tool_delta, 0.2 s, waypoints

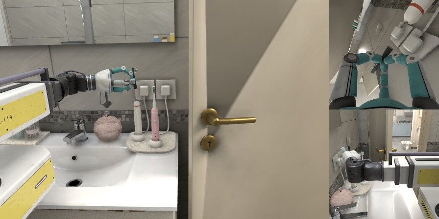R -118 173 948, 96 2 29, -29 2 96, 2, tips 0 -14 132, 6 5 132, -4 3 132. Camera 432, -1 30 95, 100 3 0

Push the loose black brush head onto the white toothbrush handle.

R499500500500500500499t500511492i486491488m514492488
